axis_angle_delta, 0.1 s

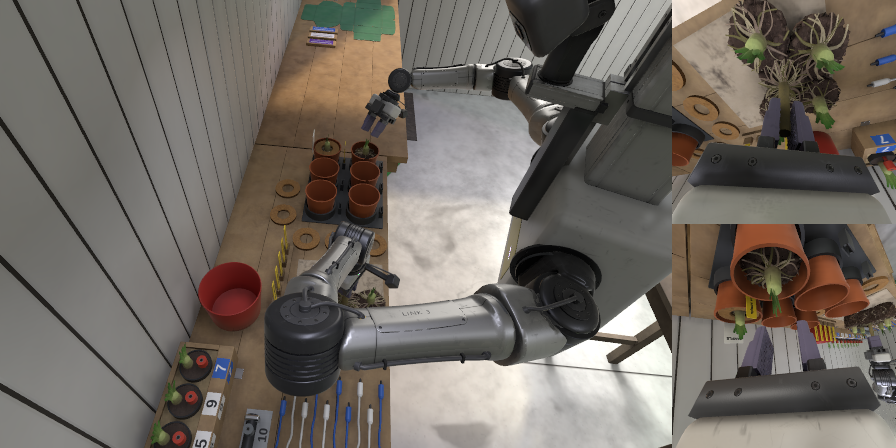R 544 -402 174, 23 56 -80, -92 38 0, 32. L 384 160 145, 0 -1 -100, 17 99 -1, 13. Base. Camera 243 640 956, 23 -61 -76, -91 -42 6

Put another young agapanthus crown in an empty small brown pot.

right position: -2.1 3.8 3.1; rotation: 0.00 0.00 1.00 1.0
left position: 0.1 0.1 0.4; rotation: 0.98 0.18 0.01 0.3; gripper: 0.0
base: 0.0 0.0 0.0
